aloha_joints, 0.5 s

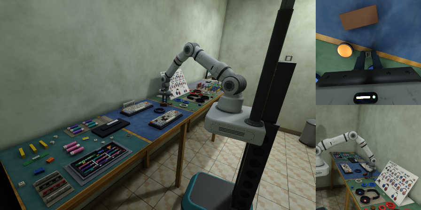R joints 23 57 84 0 39 -126, 629 -239 12, 0 0 -100, 97 23 0, 18. Torso joints 592. Base. Camera 35 1050 523, 43 -83 -36, -88 -47 3
[0.400, 0.994, 1.465, 0.006, 0.687, -2.204, 0.16, 0.592, 0.000, 0.000, 0.000]

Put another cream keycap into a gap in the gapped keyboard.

[0.420, 1.014, 1.422, 0.008, 0.713, -2.224, 0.25, 0.592, 0.000, 0.000, 0.000]
